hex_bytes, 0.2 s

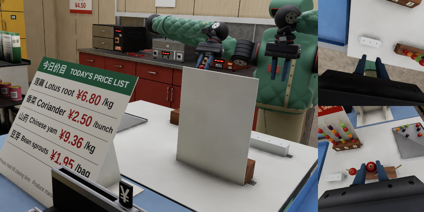R 197 197 1312, -39 71 -58, -83 0 55, 29. L 447 187 1100, 0 100 0, -78 0 63, 28. Base. Camera 476, 1 28 96, 100 -5 0

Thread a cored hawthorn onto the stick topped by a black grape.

7C9804843800800800C637FA8037FC800800800BF8800800800
